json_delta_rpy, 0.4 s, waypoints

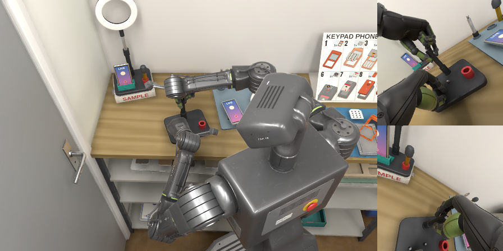R 565 34 110, -1 0 -100, 76 -66 -1, 13, tips 15 33 124, 24 60 124, 6 63 125, -10 42 56, -22 42 51. L 481 80 32, 29 -4 -95, -95 13 -30, 2, tips 15 -39 124, 24 -56 125, 6 -56 125, -10 -40 66, -22 -39 60. Base. Camera -313 385 1148, 57 -24 -78, -45 -89 -5

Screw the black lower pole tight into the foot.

{"right": {"position": {"x": -2.7, "y": -0.9, "z": 0.0}, "rotation": {"roll": 0.5, "pitch": -0.3, "yaw": 51.5}, "grip": 0.23, "thumb": {"thumb_x": 0.0, "thumb_y": -4.0, "thumb_z": 0.0}, "index": {"index_x": 0.0, "index_y": 5.0, "index_z": 1.0}, "middle": {"middle_x": 0.0, "middle_y": 5.0, "middle_z": 0.0}, "ring": {"ring_x": -0.1, "ring_y": -1.3, "ring_z": -0.1}, "little": {"little_x": 0.7, "little_y": -0.8, "little_z": 0.6}}, "left": {"position": {"x": -0.6, "y": -0.1, "z": -16.3}, "rotation": {"roll": 0.3, "pitch": 1.2, "yaw": 0.1}, "grip": 0.24, "thumb": {"thumb_x": 0.1, "thumb_y": 20.8, "thumb_z": 3.6}, "index": {"index_x": 0.1, "index_y": 0.4, "index_z": 0.2}, "middle": {"middle_x": 0.0, "middle_y": 0.0, "middle_z": -0.3}, "ring": {"ring_x": 0.0, "ring_y": 0.1, "ring_z": -0.1}, "little": {"little_x": 0.2, "little_y": 0.0, "little_z": 0.1}}, "base": {"forward": 0.1, "left": 0.2, "turn_left": 0.0}}
